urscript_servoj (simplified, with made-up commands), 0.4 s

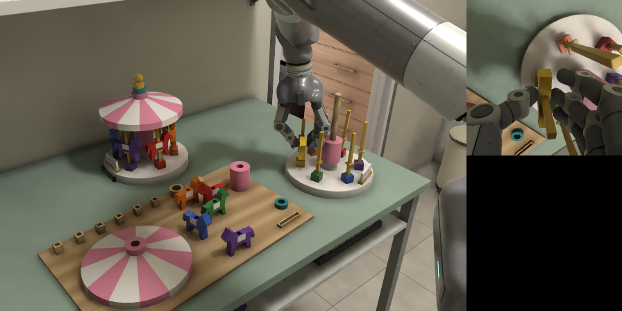R joints 9 61 -58 91 29 73 66, 447 -442 103, -12 -2 -99, -96 -26 12, 13, tips 0 -20 177, 30 25 178, 0 17 179, -30 24 178. Torso joints 831. Base. Camera 273 569 635, 29 -82 -50, -94 -34 1
servoj([0.1502, 1.0706, -1.0129, 1.5816, 0.5141, 1.2680, 1.1444])
rq_move(233)
set_thumb([0.000, -0.020, 0.177])
set_index([0.030, 0.025, 0.178])
set_middle([0.000, 0.017, 0.179])
set_ring([-0.030, 0.024, 0.178])
set_torso([0.831])
set_base([0.000, 0.000, 0.0000])

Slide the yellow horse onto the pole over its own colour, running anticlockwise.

servoj([0.1484, 1.0648, -1.0159, 1.5822, 0.5076, 1.2728, 1.1438])
rq_move(215)
set_thumb([0.000, -0.026, 0.176])
set_index([0.030, 0.030, 0.178])
set_middle([0.000, 0.024, 0.179])
set_ring([-0.030, 0.030, 0.178])
